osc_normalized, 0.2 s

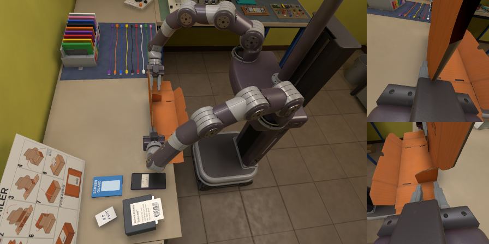R 512 -167 814, 6 83 -56, 99 0 10, 30. L 542 93 808, 1 -92 -40, -100 1 -6, 5. Base. Camera 560 641 1709, -16 -54 -83, -99 14 10

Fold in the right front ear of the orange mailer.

[-0.134, -0.062, 0.018, -0.031, -0.205, -0.021, 0.35, 0.000, 0.000, 0.000, 0.000, 0.000, 0.000, 0.96, 0.000, 0.000, 0.000]
